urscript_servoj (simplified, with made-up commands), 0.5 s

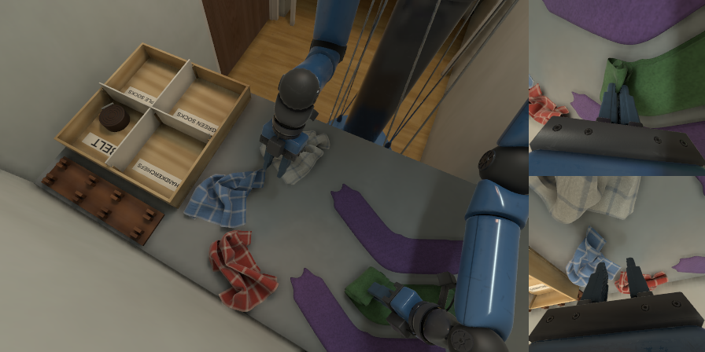R joints 0 -11 136 -5 -103 11, 408 -237 121, 37 -9 -93, 23 97 0, 32. L joints -4 35 58 26 -103 -18, 594 87 49, -20 -41 -89, 39 80 -45, 8. Torso joints 636. Base. Camera 660 -139 731, -33 -17 -93, -36 93 -4
right: servoj([0.0069, -0.1995, 2.3782, -0.0872, -1.8017, 0.1943])
right: rq_move(168)
left: servoj([-0.0679, 0.6173, 1.0154, 0.4458, -1.7986, -0.3175])
left: rq_move(234)
set_torso([0.636])
set_base([0.000, 0.000, 0.0000])

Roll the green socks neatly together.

left: servoj([-0.0154, 0.6389, 0.9001, 0.5163, -1.7387, -0.3397])
left: rq_move(233)
set_base([0.000, 0.000, 0.0005])
